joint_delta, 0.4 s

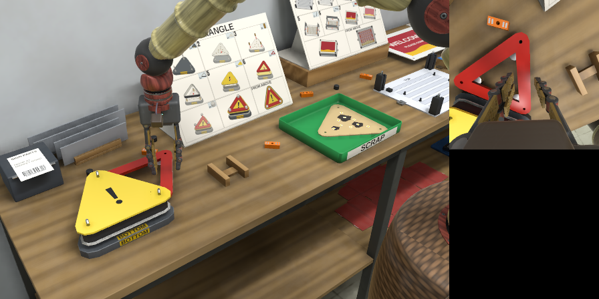R joints -20 44 21 68 0 48 52, 698 249 53, -1 0 -100, -52 -86 1, 44. Torso joints 231. Base. Camera -140 688 709, 67 -50 -55, -60 -80 -1

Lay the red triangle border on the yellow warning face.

R500511504496500488500471 B500500500
